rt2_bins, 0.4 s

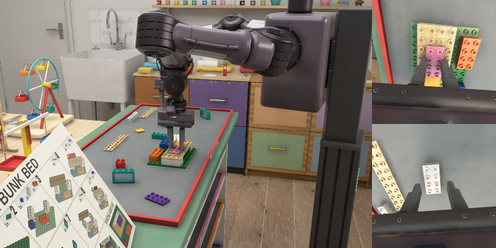R 641 -244 60, 0 0 -100, -100 -6 0, 46. L 381 168 57, 1 0 -100, 98 21 1, 25. Base. Camera -183 1219 530, 43 -85 -32, -89 -45 0

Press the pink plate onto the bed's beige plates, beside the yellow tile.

0 128 128 128 128 128 128 149 128 129 125 128 128 128 221 128 128 128
